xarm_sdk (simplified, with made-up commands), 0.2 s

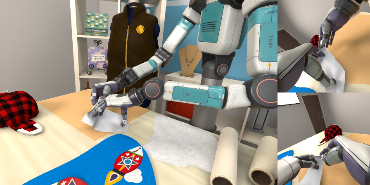R 551 105 851, 22 81 -54, 98 -18 13, 0, tips 15 46 121, 21 53 121, 3 49 124, -13 48 120, -28 50 106. L 496 151 811, 32 -11 -94, -89 31 -34, 86, tips 18 9 119, 21 -86 123, 4 -98 123, -13 -99 120, -28 -97 101. Camera 481 741 1122, -15 -93 -32, -99 14 6
right.set_servo_cartesian([550.7, 105.2, 850.8, 167.0, -56.1, 90.5])
right.set_gripper_position(0)
right.move_thumb(14.5, 46.1, 121.5)
right.move_index(21.2, 52.9, 120.6)
right.move_middle(3.3, 49.2, 123.8)
right.move_ring(-12.7, 47.6, 119.6)
right.move_little(-28.1, 50.2, 106.2)
left.set_servo_cartesian([496.0, 150.6, 811.4, -160.0, 0.1, -109.1])
left.set_gripper_position(788)
left.move_thumb(18.2, 9.1, 119.2)
left.move_index(20.6, -86.0, 122.6)
left.move_middle(4.1, -98.2, 122.8)
left.move_ring(-12.7, -98.7, 119.6)
left.move_little(-28.4, -96.9, 101.0)

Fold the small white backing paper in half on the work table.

right.set_servo_cartesian([551.0, 105.3, 858.3, 166.9, -56.1, 90.5])
right.move_thumb(23.3, 86.0, 90.9)
right.move_index(19.3, 29.1, 108.6)
right.move_middle(5.8, 33.9, 114.9)
right.move_ring(-12.6, 48.3, 119.6)
right.move_little(-28.0, 50.5, 106.3)
left.set_servo_cartesian([493.3, 151.3, 813.0, -159.7, 0.1, -109.0])
left.set_gripper_position(845)
left.move_thumb(18.2, 16.1, 117.2)
left.move_index(20.6, -86.9, 122.7)
left.move_middle(4.2, -98.4, 122.8)
left.move_little(-28.6, -96.4, 101.1)
